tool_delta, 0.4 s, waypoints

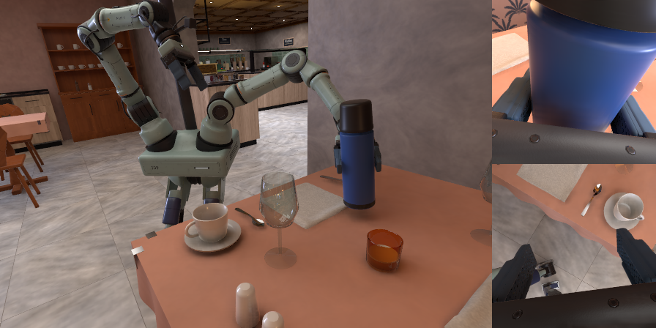R -150 47 808, 44 86 -25, -28 -14 -95, 94. L 255 251 622, -24 23 -94, -96 10 27, 77. Camera 1156, -2 34 94, 100 7 0

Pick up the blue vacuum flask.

R551495543500484505500 L516659478445504527490
